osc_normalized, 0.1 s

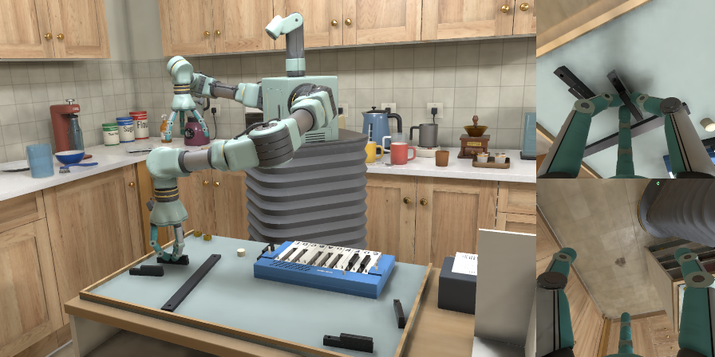R 375 -253 276, 0 0 -100, 0 100 0, 142, tips 0 -82 147, 71 41 147, -71 41 147. L 517 339 45, 0 0 -100, -59 -80 0, 11, tips 0 16 146, 10 -8 145, -10 -7 145. Base. Camera 618 1488 505, -30 -93 -23, -95 32 -4

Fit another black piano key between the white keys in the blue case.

[0.000, 0.000, 0.000, 0.000, 0.000, 0.000, -1.00, 0.000, 0.000, 0.000, 0.000, 0.000, 0.000, 0.000, 0.000, 0.000, -0.067, 0.037, 0.115, 0.006, 0.008, 0.072, 1.00, 0.000, 0.000, 0.000, 0.000, 0.000, 0.000, 0.000, 0.000, 0.000, 0.000, 0.000, 0.000]
